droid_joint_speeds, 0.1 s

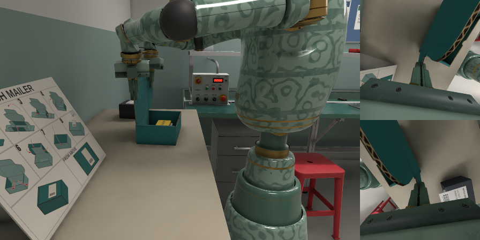R joints 73 45 -71 94 112 -104 5, 502 -220 187, 3 16 -99, 96 -28 -2, 2. L joints 85 21 -88 81 114 -94 8, 518 54 190, 1 -16 -99, -99 -17 2, 2. Torso joints 384. Base. Camera 334 938 361, 2 -96 -28, -100 -3 1

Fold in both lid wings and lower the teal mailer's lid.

[0.01, 0.11, -0.09, 0.30, -0.20, 0.14, 0.87, 1.00, 0.06, 0.10, -0.13, 0.34, -0.25, 0.19, 0.91, 1.00, 0.000, 0.000, 0.000, 0.00]
